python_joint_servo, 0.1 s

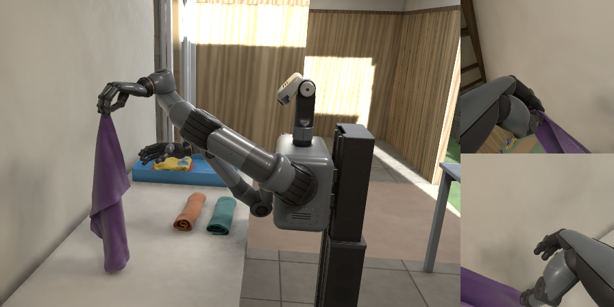R joints 15 13 -8 133 16 -65 86, 592 -120 1129, 49 83 -26, 86 -51 0, 69, tips 17 4 124, 27 90 125, 6 90 124, -16 90 121. L joints 117 37 -86 79 44 -115 94, 661 96 1346, 41 50 -77, -50 -58 -64, 0, tips 17 -46 120, 25 -58 124, 6 -59 125, -13 -52 121. Torso joints 628. Base. Camera 157 1263 1605, 9 -95 -30, -99 -11 3
right.servo_j([0.253, 0.228, -0.146, 2.319, 0.284, -1.128, 1.509])
right.gripper.move(0.069)
right.move_thumb(0.017, 0.004, 0.124)
right.move_index(0.027, 0.090, 0.125)
right.move_middle(0.006, 0.090, 0.124)
right.move_ring(-0.016, 0.090, 0.121)
left.servo_j([2.043, 0.639, -1.499, 1.379, 0.776, -2.007, 1.644])
left.gripper.move(0.000)
left.move_thumb(0.017, -0.046, 0.120)
left.move_index(0.025, -0.058, 0.124)
left.move_middle(0.006, -0.059, 0.125)
left.move_ring(-0.013, -0.052, 0.121)
torso.move(0.628)
base.move(0.000, 0.000, 0.000)

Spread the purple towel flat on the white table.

right.gripper.move(0.070)
right.move_thumb(0.017, 0.003, 0.124)
left.servo_j([2.033, 0.640, -1.498, 1.389, 0.772, -2.011, 1.653])
left.move_thumb(0.021, -0.068, 0.108)
left.move_index(0.023, -0.041, 0.117)
left.move_middle(0.006, -0.048, 0.119)
left.move_ring(-0.013, -0.053, 0.121)
